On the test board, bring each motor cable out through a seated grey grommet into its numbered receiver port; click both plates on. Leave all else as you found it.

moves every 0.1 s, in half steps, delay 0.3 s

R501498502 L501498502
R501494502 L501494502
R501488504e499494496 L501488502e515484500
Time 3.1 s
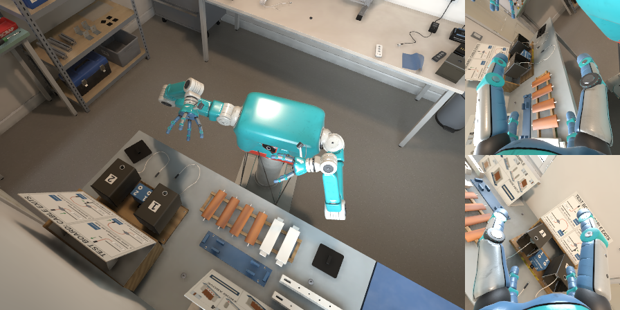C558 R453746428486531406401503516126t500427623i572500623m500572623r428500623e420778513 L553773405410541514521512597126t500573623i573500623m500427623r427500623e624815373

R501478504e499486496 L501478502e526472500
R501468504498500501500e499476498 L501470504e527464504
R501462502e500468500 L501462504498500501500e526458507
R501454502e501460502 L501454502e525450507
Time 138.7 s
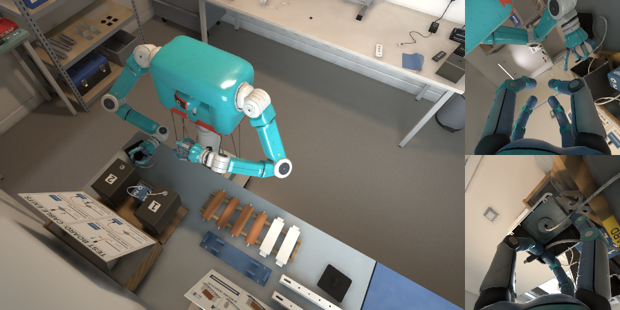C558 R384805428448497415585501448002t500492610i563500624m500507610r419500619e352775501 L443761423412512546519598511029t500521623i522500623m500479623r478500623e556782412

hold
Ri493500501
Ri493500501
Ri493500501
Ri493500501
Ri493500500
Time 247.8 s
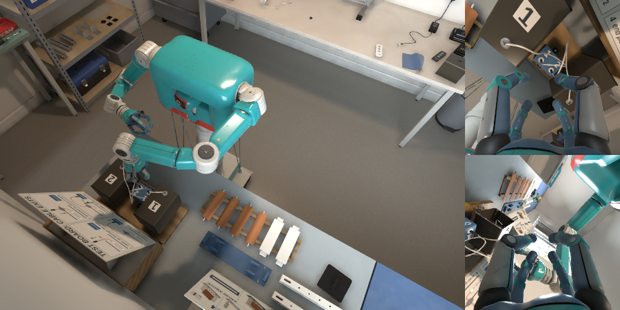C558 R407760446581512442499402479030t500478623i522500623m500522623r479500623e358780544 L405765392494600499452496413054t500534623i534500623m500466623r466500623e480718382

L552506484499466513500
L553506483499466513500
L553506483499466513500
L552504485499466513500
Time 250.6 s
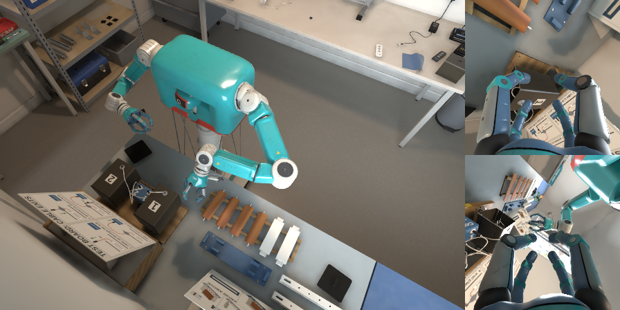C558 R407760450579512439499402479030t500478623i522500623m500522623r479500623e361780547 L459773373465587464572500430054t500534623i534500623m500466623r466500623e549730374

R501498502 B476497424
R500498504500502500500 B474496414
L500498500 B472496403
B471495394
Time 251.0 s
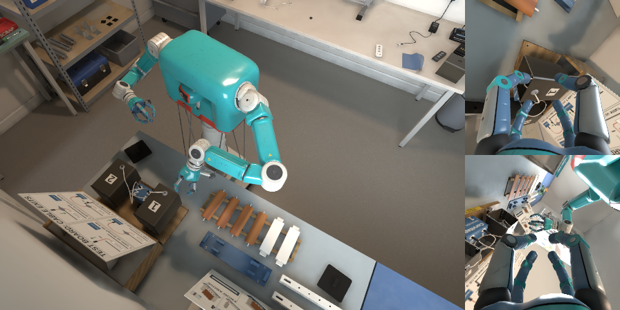C558 R408760464570512430496402479030t500478623i522500623m500522623r479500623e374780566 L449773382461587469562500422054t500534623i534500623m500466623r466500623e539730371

L498498501 B471494392
L498498501 B471492390
L501498502500502500500 B472491391
B474489396
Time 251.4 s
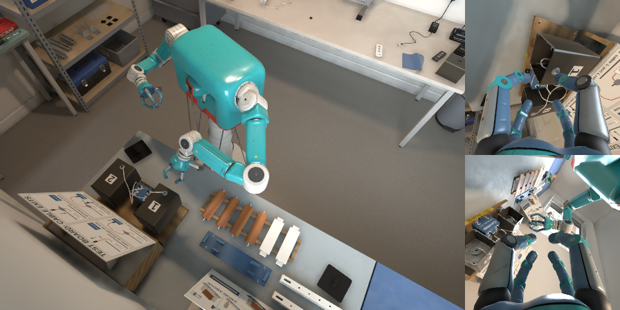C558 R412760486554512417492402481030t500478623i522500623m500522623r479500623e398780592 L436773397456587477545500411054t500534623i534500623m500466623r466500623e523730369

B477488401
B480487407
L499498498 B483486413
B485485422
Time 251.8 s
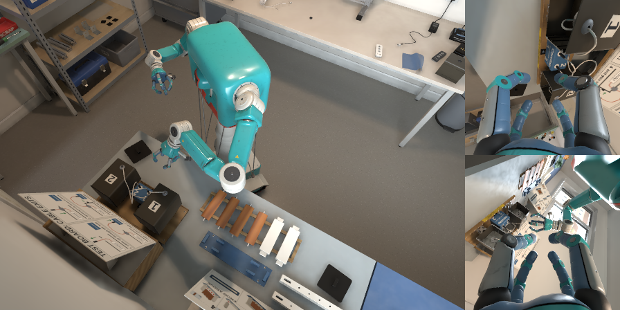C558 R420760508534512407488402483030t500478623i522500623m500522623r479500623e431780614 L425773416452587488524500403054t500534623i534500623m500466623r466500623e503730369

B488484433
B492483445
L500498500 B496482461
R497498499 L499498498500498500500 B497482482
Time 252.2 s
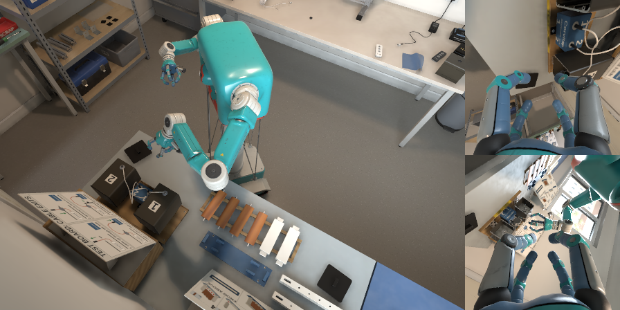C558 R427760522519512403485402485030t500478623i522500623m500522623r479500623e456780625 L417773430450587496508500400054t500534623i534500623m500466623r466500623e487730372

R501496497500498500500 L503498497 B493481502
R504496499 B485481518
R506496500 L508496499 B476482521
B469484525
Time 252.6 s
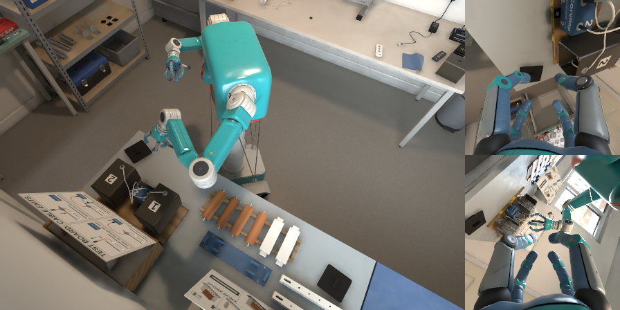C558 R430760527513512402484402486030t500478623i522500623m500522623r479500623e469780630 L413773436450587499502500400054t500534623i534500623m500466623r466500623e476730374

B463486534
B458488543
R502498499 B454490550
L503496501 B451493553
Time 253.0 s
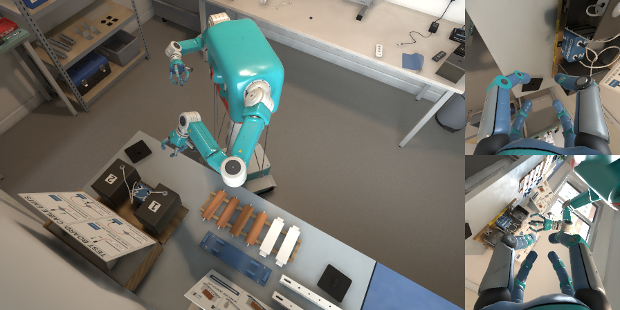C558 R439760521527512405486402484030t500478623i522500623m500522623r479500623e462780628 L436773428451587492516500401054t500534623i534500623m500466623r466500623e504730375

B451495555
L502498499 B453497559
B456499560
B460500559
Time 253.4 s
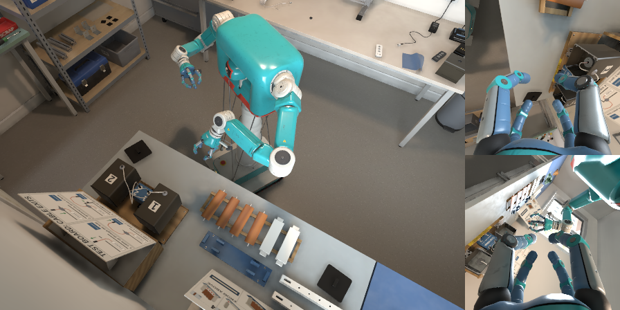C558 R458760517545512412490402482030t500478623i522500623m500522623r479500623e459780626 L473773426453587482535500406054t500534623i534500623m500466623r466500623e548730386

B466501556
B472503548
B479503539
B487504530
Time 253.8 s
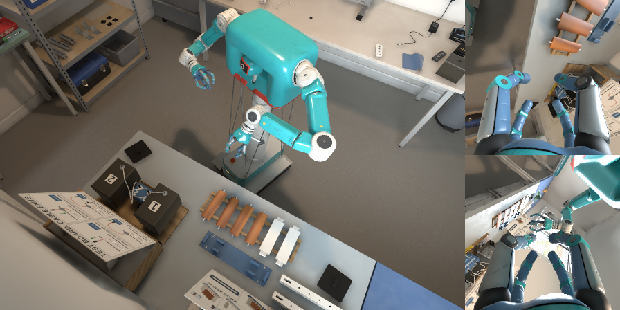C558 R476760516560512421493402480030t500478623i522500623m500522623r479500623e459780624 L507773429457587474551500414054t500534623i534500623m500466623r466500623e589730404

hold
L497500499 B505504509
R498498501 L496498500 B516505506
B527504504
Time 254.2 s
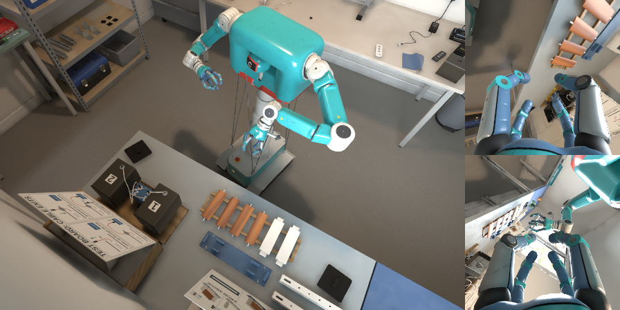C558 R484760515566512426495402480030t500478623i522500623m500522623r479500623e457780621 L522773431459587471558500419054t500534623i534500623m500466623r466500623e609730415

B537504498
B546503497
B553503498
B559502500
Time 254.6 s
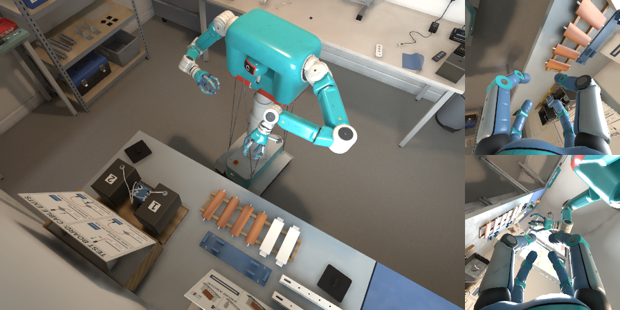C558 R480760506570512429496402479030t500478623i522500623m500522623r479500623e450780612 L521773423461587469562500421054t500534623i534500623m500466623r466500623e610730413

B564502501
B567502503
R500498500 B568502503
B566502503
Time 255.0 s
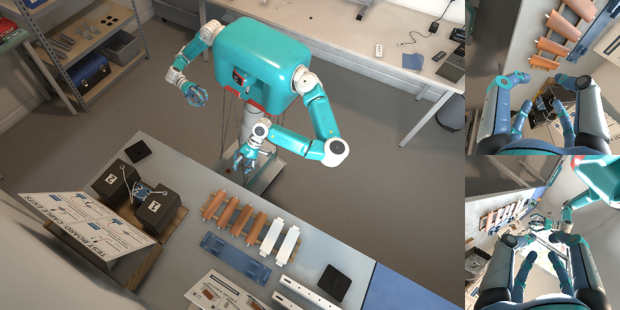C558 R463760482572512432496402479030t500478623i522500623m500522623r479500623e428780586 L508773401462587468564500423054t500534623i534500623m500466623r466500623e596730393

B563502503
B559502501
B553502499
B544502497
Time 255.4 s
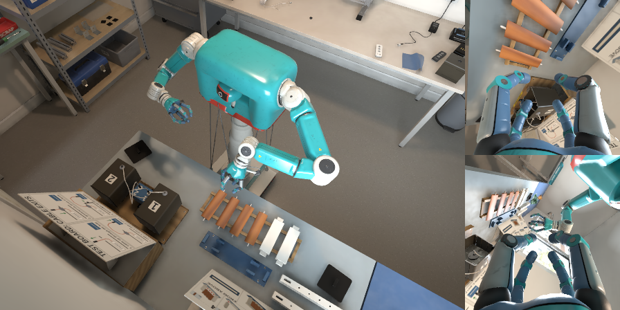C558 R449760459575512435497402479030t500478623i522500623m500522623r479500623e412780565 L496773380463587466567500426054t500534623i534500623m500466623r466500623e587730378

B535502495
B525502492
B514503491
hold
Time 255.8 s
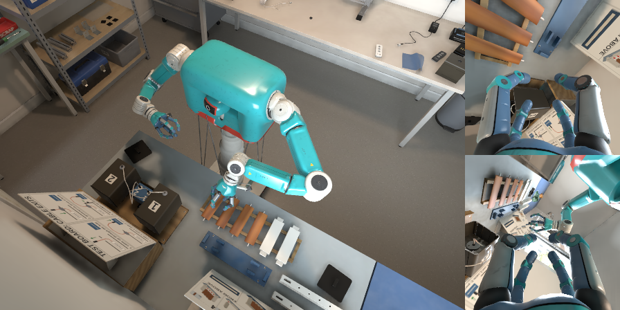C558 R437760440577512437498402479030t500478623i522500623m500522623r479500623e397780543 L487773362465587465570500428054t500534623i534500623m500466623r466500623e578730362

hold
hold
hold
hold
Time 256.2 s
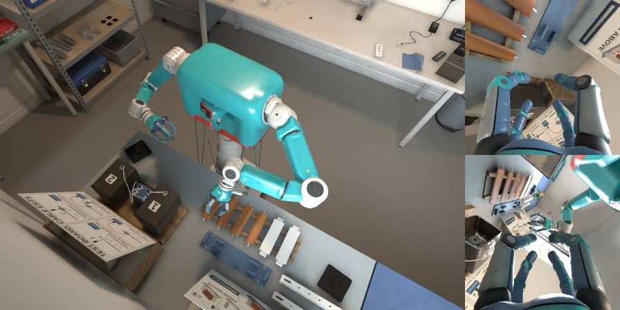C558 R434760437576512436498402479030t500478623i522500623m500522623r479500623e393780538 L483773359464587466569500427054t500534623i534500623m500466623r466500623e573730356

L501498502
hold
hold
hold
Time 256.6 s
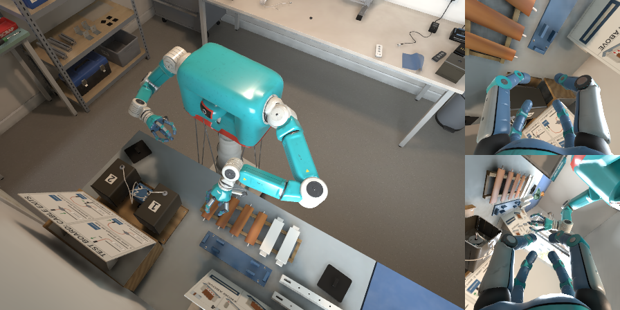C558 R434760437576512436498402479030t500478623i522500623m500522623r479500623e393780538 L483773359464587466569500427054t500534623i534500623m500466623r466500623e572730355

R485506506507500508500t500497500i503500500m500503500r496500500 L513500495501490502500t500501500i501500500m500499500r499500500 B500500500
R468516513513500516500t500488500i512500500m500512500r488500500 L528504489501478504500
R455526518519500525500t500487500i512500500m500513500r487500500 L539508484501470504500
R449530518522500528500i510500500m500510500 L545508482502466506500
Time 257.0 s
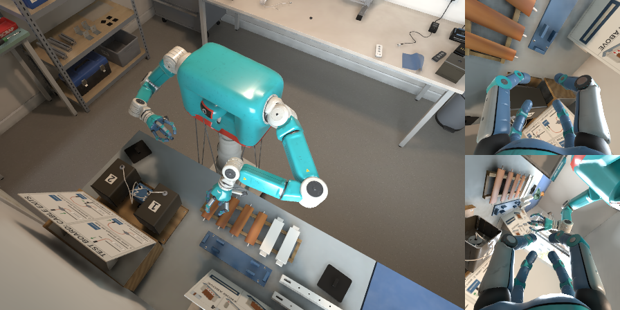C558 R434760437576513436498402478030t500478623i522500623m500522623r479500623e394780538 L483773359464587465569500428054t500534623i534500623m500466623r466500623e572730355

R445530520525500529500 L549510482502464506500
R445530520525498529500 L551510482502462506500
R447532519525498529500 L548510481500462506500
R447532519523500532500 L548510481500462506500
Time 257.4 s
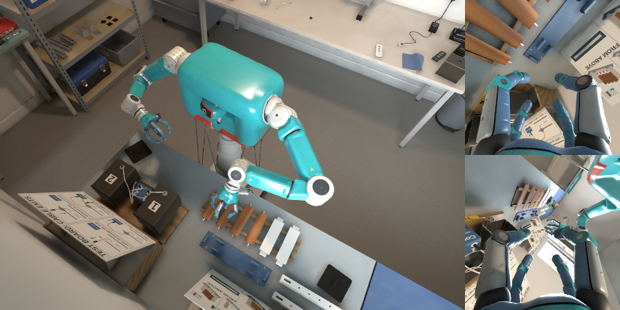C558 R424767441571535440516408464054t500466623i533500623m500533623r467500623e386772541 L492775355469586460584504445056t500535623i535500623m500465623r466500623e578730357

R447532519523500532500 L548510481502462506500
R447532519525500529500 L549508482502462506500
R447534519525500529500 L549508482502464506500
R448534521525500529500 L549510482502464506500
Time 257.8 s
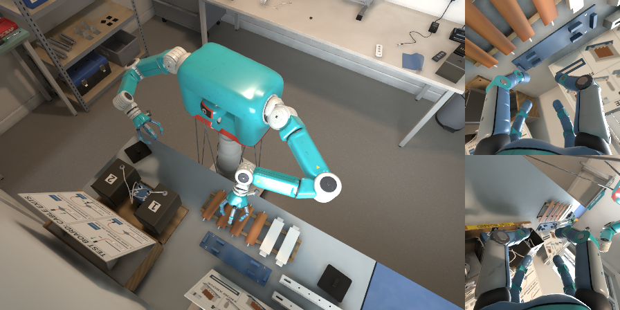C558 R412775445561561449535422449056t500465623i534500623m500534623r465500623e378761542 L503778350478586453595509471056t500535623i535500623m500465623r466500623e585730360

R448532521525500531500 L551510482502462506500
R447532519525498531500 L551508482502462506500
R447532517525498529500 L549508482502462506500
R447534519525500529500 L550510484502462506500
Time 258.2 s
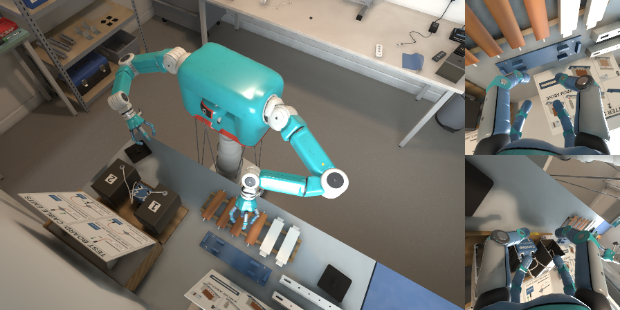C558 R399785450543583464552444435056t500465623i535500623m500535623r465500623e371751540 L515781345489586450599514502056t500535623i535500623m500465623r466500623e593729365

R448534521523500532500 L550510484502464506500
R448534521523500532500 L552510484502464506500
R449532518525500529500 L552508484502462506500
R451532518524500527500 L550508484502462506500
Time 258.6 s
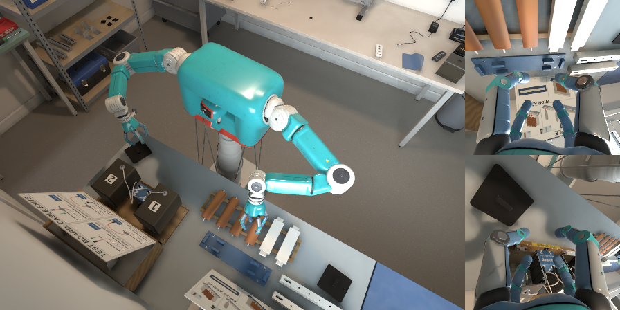C558 R388792454527594479561466429056t500465623i535500623m500535623r465500623e369747537 L524783342498587450595518527056t500535623i535500623m500465623r466500623e597727367

R460526514518500523500 L550508484502462506500
R472518511514500518500 L552508485502462506500
R486508508508500510500 L558510483503464507500
L565510480505464507500
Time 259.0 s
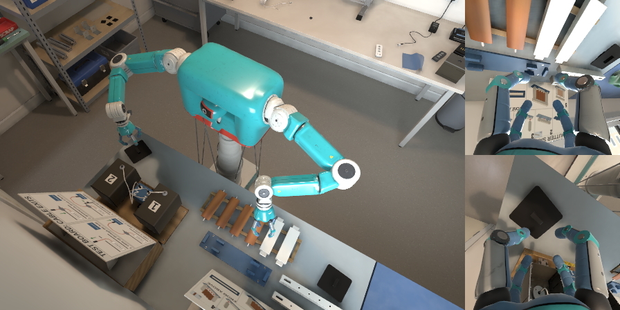C558 R377800458506600495566492425056t500465623i535500623m500535623r465500623e367746533 L536786338507588453582521553056t500535623i535500623m500465623r466500623e602724370

L581512476509466507500
L595516475513472510500
L603520472517482510500
L605518471519492510500
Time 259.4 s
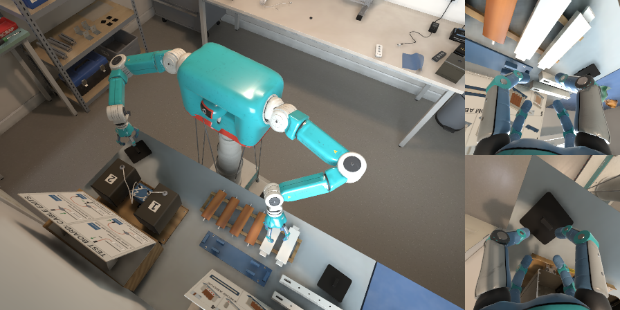C558 R374802459500600500566500425056t500465623i535500623m500535623r465500623e366746531 L549789334515590460564522574056t500535623i535500623m500465623r466500623e607719374

L607518470521496509500
L609518471522498511500
L609518471522500511500
L607516472520502511500
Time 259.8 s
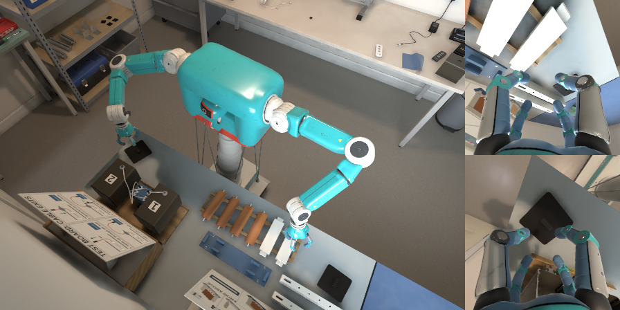C558 R374802459500600500566500425056t500465623i535500623m500535623r465500623e366746531 L571794328513596474553516583056t500535623i535500623m500465623r466500623e612705382

R500498500 L603518472519502510500
L599518473521500509500
L581514481516500509500
L559508485511500506500
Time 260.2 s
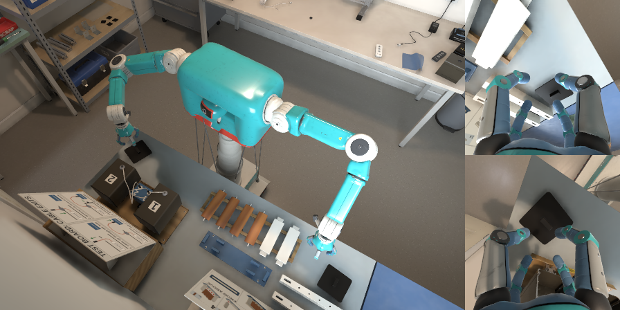C558 R374802459500600500566500425056t500465623i535500623m500535623r465500623e366746531 L594798322505599489552507585056t500535623i535500623m500465623r466500623e612702384

L532502494
L510500498
hold
hold
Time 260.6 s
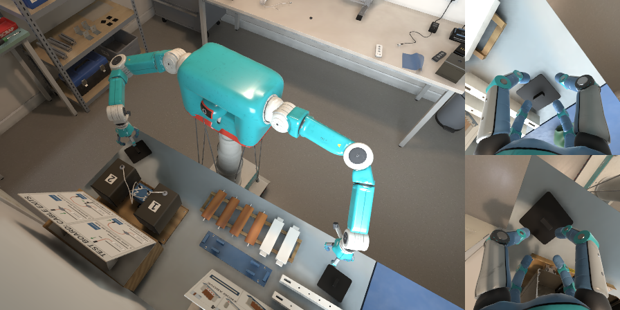C558 R374802459500600500566500425056t500465623i535500623m500535623r465500623e366746531 L610802318499600500552500586056t500535623i535500623m500465623r466500623e613712382

R505520502 L500488478500504500500
R508546503500504500500 L503478458500506500500
R510566504500506500500 L502474447500506500500
R510572504 L504474445500508500500
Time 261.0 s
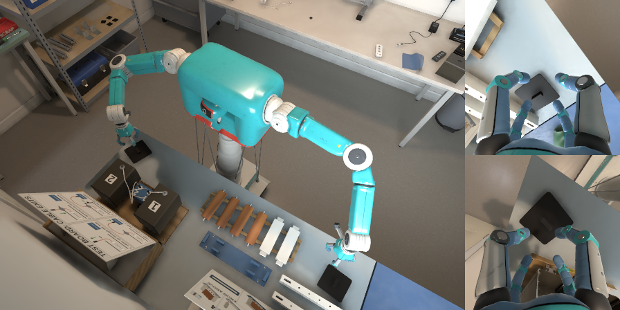C558 R374802459500600500566500425056t500465623i535500623m500535623r465500623e366746531 L610801317500600500552500585056t500535623i535500623m500465623r466500623e613713382

R509566505500504500500 L503472443500508500500
R505556502 L504472445500508500500
R503542501 L504476451499506498500
R501532502 L503480460499504498500
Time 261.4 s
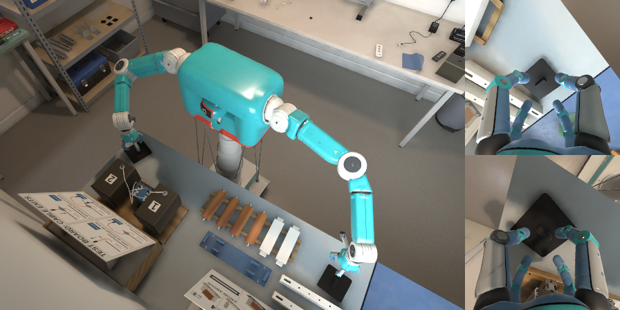C558 R376818460500600500563500423056t500465623i535500623m500535623r465500623e370754531 L611795304499600500558500582056t500535623i535500623m500465623r466500623e606722374

R499522503 L502488478
R500518500 L501494493500502500500
hold
R501500502
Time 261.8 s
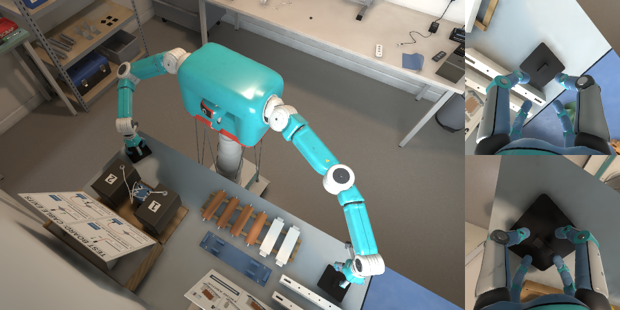C558 R376825460500600500563500422056t500465623i535500623m500535623r465500623e371757531 L611792296500600500560500580056t500535623i535500623m500465623r466500623e597727367

R501500502
hold
Rt500504500i496500500m500496500r504500500
R501498502t500505500i495500500r505500500
R501496502t500505500
Rt500505500i495500500m500495500r505500500
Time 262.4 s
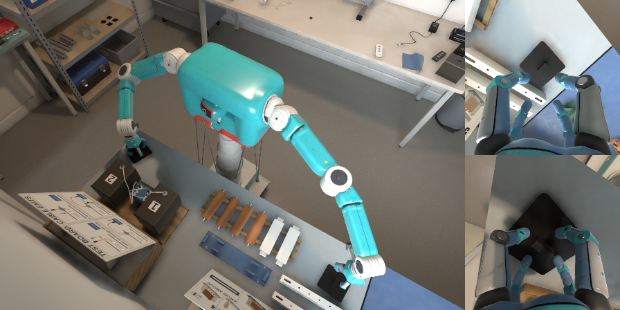C558 R376827460500600500563500422056t500465623i535500623m500534623r465500623e372759531 L611792295500600500561500579056t500535623i535500623m500465623r466500623e595727365

Rt500505500i495500500m500496500r505500500
Rt500505500m500496500r505500500
Rt500505500i495500500m500496500r505500500
Rt500505500i495500500m500496500r505500500
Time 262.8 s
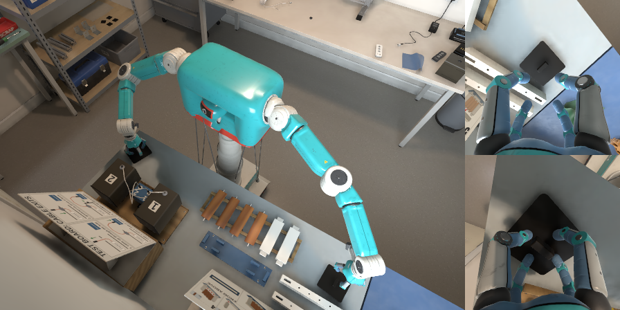C558 R377827460500600500563500422046t500471623i530500623m500530623r470500623e372759531 L611792295500600500561500579056t500535623i535500623m500465623r466500623e595727365

Rt500501500m500496500r505500500
Ri495500500m500501500r505500500
Ri495500500r505500500
Rr505500500
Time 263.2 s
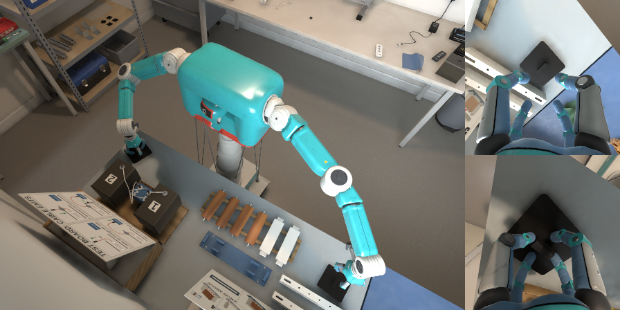C558 R376827460500600500563500422038t500476624i525500623m500527623r476500623e372758531 L611792295500600500561500579056t500535623i535500623m500465623r466500623e595727365

Ri495500500r505500500
Ri495500500r505500500
Ri495500500r505500500
Ri495500500r505500500
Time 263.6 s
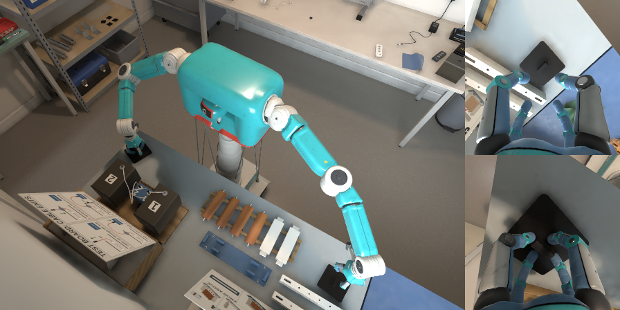C558 R376827460500600500563500422039t500475624i520500623m500528623r481500623e372758531 L611792295500600500561500579056t500535623i535500623m500465623r466500623e595727365

Ri495500500r506500500
Ri495500500r506500500
Ri495500500r501500500
Rt500508497i490500495m500490497r511500494
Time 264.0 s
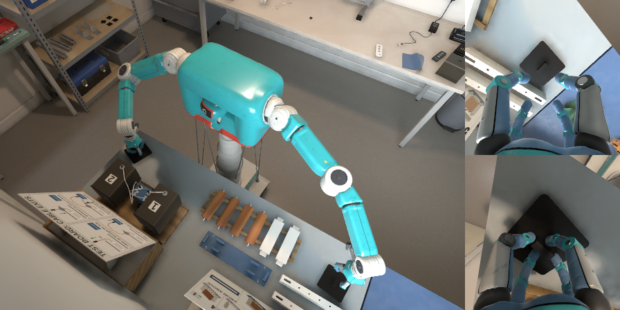C558 R376827460500600500563500422039t500475623i514500623m500528623r487500624e372758531 L611792295500600500561500579056t500535623i535500623m500465623r466500623e595727365

Rt500518492i476500484m500475489r524500483
Rt500525487i468500474m500466481r533500473
Rt500519490i474500480m500473486r528500480
hold
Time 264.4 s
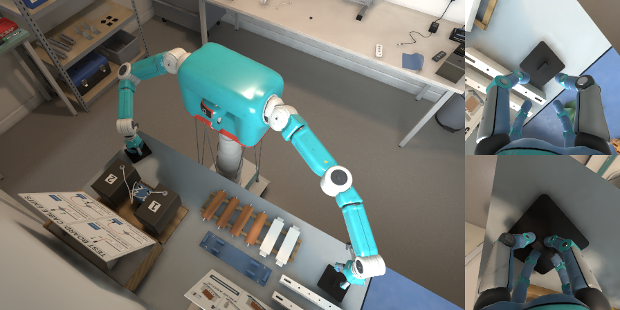C558 R376827460500600500563500422038t500476623i512500624m500527623r488500624e372758531 L611792295500600500561500579056t500535623i535500623m500465623r466500623e595727365

Ri475500481
hold
hold
R500480500
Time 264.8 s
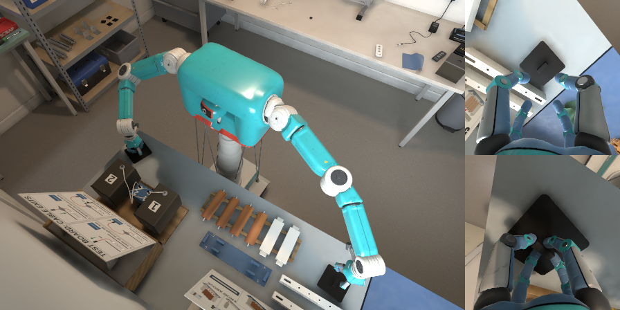C558 R376827460500600500563500422034t500478623i511500623m500525622r489500623e372758531 L611792295500600500561500579056t500535623i535500623m500465623r466500623e595727365

R501460502
R501436502
R503418503
R503402503t500521488i472500478m500470483r530500477
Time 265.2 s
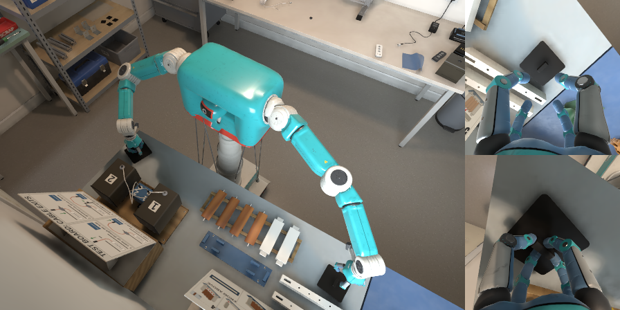C558 R377826460500600500563500422034t500478622i511500623m500525622r489500623e371758531 L611792295500600500561500579056t500535623i535500623m500465623r466500623e595727365

R504396505t500523487i469500475m500467480r532500474
R504392505t500526485i467500471m500464477r535500470e484456502
R504394505
R504396505
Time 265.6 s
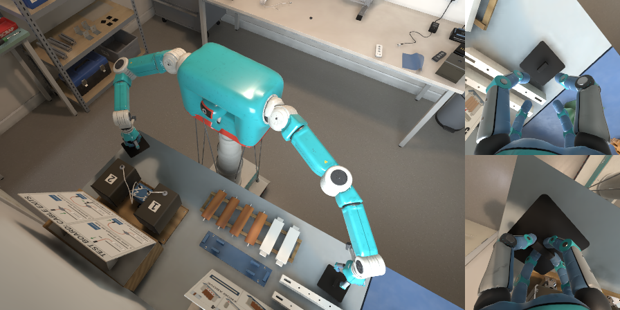C558 R377809460500600500563500422033t500478622i511500623m500525622r489500623e368750532 L611792295500600500561500579056t500535623i535500623m500465623r466500623e595727365

R504402505500500500500
R504418505
R503440503e491462499
R501468502e494474502
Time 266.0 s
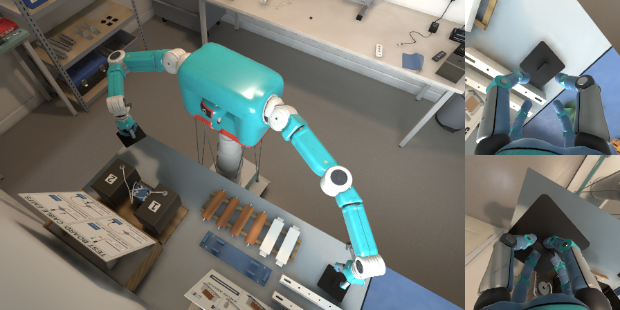C558 R377787461500600500563500423033t500479622i510500622m500525622r490500623e364740532 L611792295500600500561500579056t500535623i535500623m500465623r466500623e595727365

hold
hold
hold
hold
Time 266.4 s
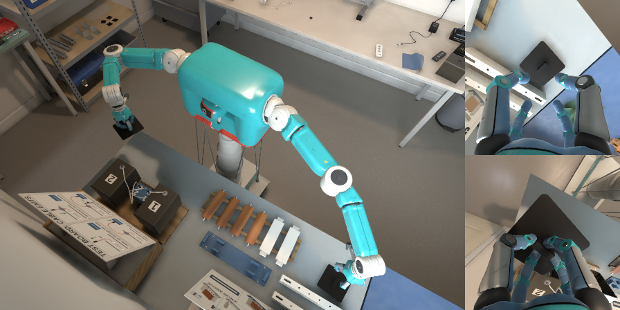C558 R378774462500600500563500422033t500479622i510500622m500525622r490500623e363732532 L611792295500600500561500579056t500535623i535500623m500465623r466500623e595727365

L500498500
R500506500e500502500 L500506500e501510502
R500520500e498512501 L500520500e503528501
R502534499e498526501 L501536502e503548503
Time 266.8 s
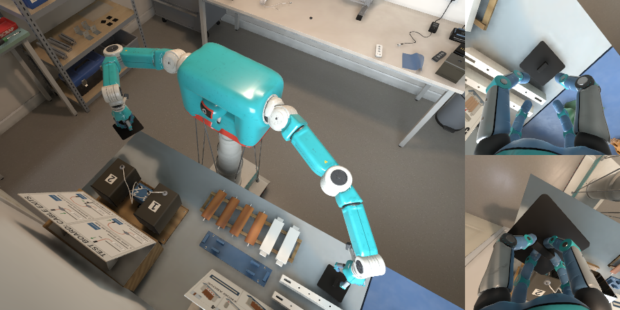C558 R378774462500600500563500423033t500479622i510500622m500525622r490500623e363732532 L611792295500600500561500579056t500535623i535500623m500465623r466500623e595727365

R502544499e499534503 L501546502e501558502
R501550502e499536503 L501552502e497558499
R501546502t500525484i467500472m500464476e499538503 L501546502e498554501
R501534502e498532501 L500536500e501544502
